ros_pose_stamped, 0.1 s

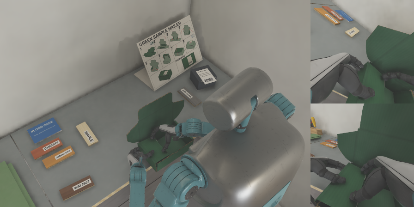R 392 45 913, 5 50 -87, 100 -5 2, 72, tips 15 3 124, 21 90 126, 4 91 125. L 408 115 891, 25 -90 -35, -81 -39 43, 71, tips 15 -4 124, 21 -90 126, 4 -90 126. Base. Camera -261 593 2181, 51 -41 -75, -62 -79 1
right_pose: {position: {x: 0.3918, y: 0.0449, z: 0.9135}, orientation: {x: -0.700, y: -0.666, z: -0.195, w: 0.169}}
right_gripper: {position: 0.0722}
right_thumb: {thumb_x: 0.0150, thumb_y: 0.0033, thumb_z: 0.1244}
right_index: {index_x: 0.0214, index_y: 0.0902, index_z: 0.1256}
right_middle: {middle_x: 0.0042, middle_y: 0.0908, middle_z: 0.1253}
left_pose: {position: {x: 0.4085, y: 0.1151, z: 0.8907}, orientation: {x: 0.754, y: -0.329, z: 0.356, w: 0.444}}
left_gripper: {position: 0.0712}
left_thumb: {thumb_x: 0.0148, thumb_y: -0.0037, thumb_z: 0.1244}
left_index: {index_x: 0.0212, index_y: -0.0897, index_z: 0.1258}
left_middle: {middle_x: 0.0041, middle_y: -0.0902, middle_z: 0.1256}
base: {forward: 0.0000, left: 0.0000, turn_left: 0.000}

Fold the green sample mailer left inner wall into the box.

right_pose: {position: {x: 0.3921, y: 0.0460, z: 0.8981}, orientation: {x: -0.700, y: -0.666, z: -0.194, w: 0.169}}
right_thumb: {thumb_x: 0.0152, thumb_y: 0.0032, thumb_z: 0.1244}
right_index: {index_x: 0.0214, index_y: 0.0895, index_z: 0.1255}
right_middle: {middle_x: 0.0039, middle_y: 0.0909, middle_z: 0.1253}
left_pose: {position: {x: 0.4083, y: 0.1150, z: 0.8899}, orientation: {x: 0.753, y: -0.331, z: 0.358, w: 0.442}}
left_gripper: {position: 0.0690}
left_thumb: {thumb_x: 0.0124, thumb_y: -0.0051, thumb_z: 0.1244}
left_index: {index_x: 0.0211, index_y: -0.0889, index_z: 0.1258}
left_middle: {middle_x: 0.0041, middle_y: -0.0900, middle_z: 0.1256}
base: {forward: 0.0001, left: 0.0000, turn_left: 0.000}
